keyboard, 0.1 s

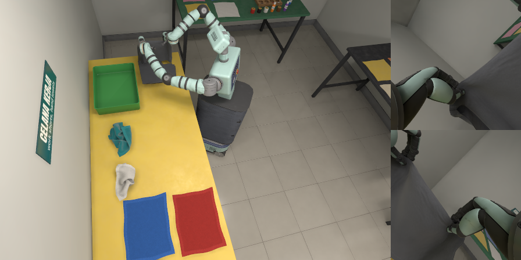R -137 1291 1563, -14 94 30, -41 -33 85, 0, tips 11 27 105, 18 39 104, 3 40 106. L -317 1290 1515, -22 84 50, 33 55 -77, 0, tips 20 -37 102, 17 -50 106, 4 -43 105. Base. Camera 1532, 8 87 49, 100 -9 0

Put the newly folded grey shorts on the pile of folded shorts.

R> d1 f7 s5 L> d1 f7 s5
